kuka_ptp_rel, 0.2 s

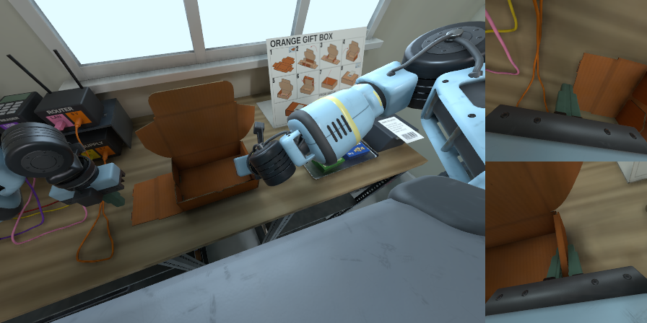R joints 129 33 -122 131 39 -73 111, 483 -134 27, 64 2 -77, 3 -100 0, 9. L joints 103 52 -78 115 82 -93 65, 454 237 38, 0 -1 -100, 4 -100 1, 0. Torso joints 400. Base. Head -18 53. Camera 185 -23 446, 57 -19 -80, -31 -95 0

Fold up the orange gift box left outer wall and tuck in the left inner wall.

R: PTP_REL {A1 -0.53, A2 -0.10, A3 -0.14, A4 -0.25, A5 -0.66, A6 -0.04, A7 0.21}
R: GRIP(0.1)
L: PTP_REL {A1 -1.41, A2 -0.08, A3 -0.56, A4 -0.62, A5 -1.52, A6 1.24, A7 -0.52}
L: GRIP(0.2)
